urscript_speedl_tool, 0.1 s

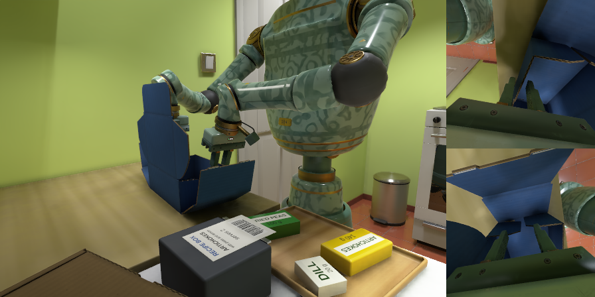R -165 189 822, -1 100 1, 82 1 57, 53. L -19 214 742, -21 95 23, -81 -4 -58, 24. Base. Camera 279, -1 20 98, 100 3 0

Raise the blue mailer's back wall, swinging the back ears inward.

speedl(in_tool([0.007, 0.000, 0.001, 0.03, -0.02, -0.01]), a=5) # right
rq_move(130) # right
speedl(in_tool([-0.005, 0.002, 0.005, 0.03, 0.02, 0.03]), a=5) # left
rq_move(200) # left
set_base([0.000, 0.000, 0.00])
